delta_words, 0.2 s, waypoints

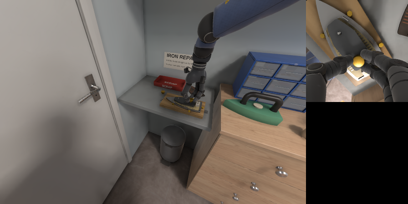R 214 375 510, 0 100 0, 91 0 42, 13, tips 0 -18 175, 15 16 177, -15 19 178. Base. Camera 1301, 0 62 79, 100 0 0

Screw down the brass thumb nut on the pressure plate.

R left 1 away 1 cw 25 close 13t500519492i500487495m500483494 B500500500
